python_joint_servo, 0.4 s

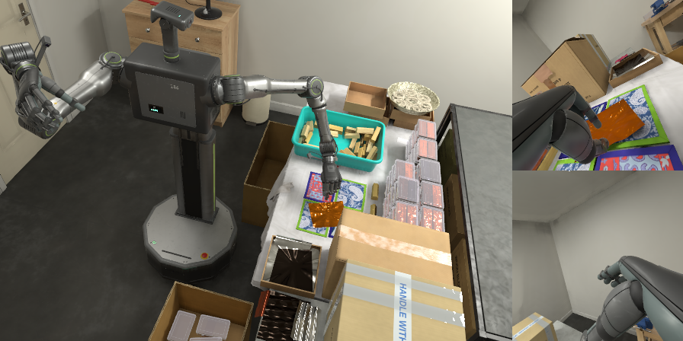R joints 88 23 85 58 -84 54, 707 5 1660, 8 83 -54, 91 16 38, 114, tips 18 -13 147, 25 124 148, 5 125 149, -15 125 145, -33 123 122. L joints -63 53 77 36 37 29, 2 754 827, 34 12 -93, -87 -32 -36, 10, tips 18 -36 148, 18 -76 149, 8 -52 88, -12 -48 79, -26 -47 71. Torso joints 849. Camera 1434 668 2360, -69 -14 -71, -26 96 7
right.servo_j([1.532, 0.400, 1.483, 1.019, -1.468, 0.947])
right.gripper.move(0.114)
right.move_thumb(0.018, -0.013, 0.147)
right.move_index(0.025, 0.124, 0.148)
right.move_middle(0.005, 0.125, 0.149)
right.move_ring(-0.015, 0.125, 0.145)
right.move_little(-0.033, 0.123, 0.122)
left.servo_j([-1.097, 0.919, 1.341, 0.631, 0.648, 0.507])
left.gripper.move(0.010)
left.move_thumb(0.018, -0.036, 0.148)
left.move_index(0.018, -0.076, 0.149)
left.move_middle(0.008, -0.052, 0.088)
left.move_ring(-0.012, -0.048, 0.079)
left.move_little(-0.026, -0.047, 0.071)
torso.move(0.849)

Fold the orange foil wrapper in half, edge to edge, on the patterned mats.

left.servo_j([-1.068, 0.908, 1.302, 0.584, 0.645, 0.543])
left.move_index(0.018, -0.075, 0.149)
left.move_little(-0.025, -0.046, 0.070)
